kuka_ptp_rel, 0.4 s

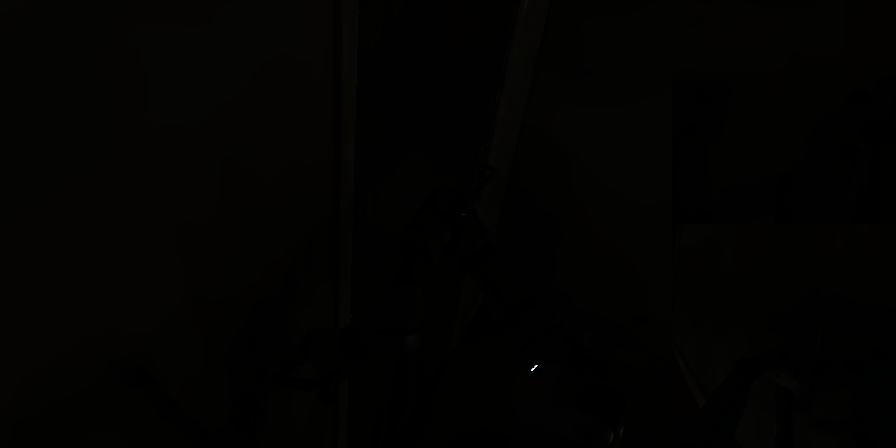R joints 110 27 -83 131 -144 97 -91, 474 -1 1211, 67 34 -66, 74 -29 60, 11, tips 0 -2 147, 17 10 108, -16 9 108. L joints 109 62 -50 134 -134 81 -40, 446 191 1454, 89 -46 -7, -42 -86 30, 142, tips 0 82 147, 71 -41 147, -71 -41 147. Torso joints 409. Camera 73 483 2131, 39 -63 -68, -85 -53 0

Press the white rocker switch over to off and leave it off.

R: PTP_REL {A1 4.60, A2 1.15, A3 7.33, A4 7.00, A5 10.51, A6 6.27, A7 3.35}
R: GRIP(10.1)
R: SET_thumb({thumb_x 0.0, thumb_y -1.6, thumb_z 0.7})
L: PTP_REL {A1 0.59, A2 0.06, A3 0.22, A4 0.38, A5 0.23, A6 0.54, A7 0.14}
